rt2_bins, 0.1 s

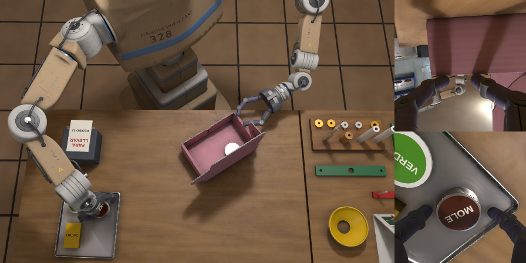R 405 -531 824, 6 0 -100, -5 100 0, 74, tips 0 -46 146, 0 45 147. L 428 49 882, -5 -98 -20, 100 -5 1, 27, tips 0 22 145, 0 -22 146. Base. Camera 697 -339 2103, -25 18 -95, 57 82 0

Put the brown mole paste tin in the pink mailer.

0 128 128 128 128 128 128 125 128 128 128 128 128 128 128 128 128 128 128 128 201 128 128 128 128 128 128 128 128 128
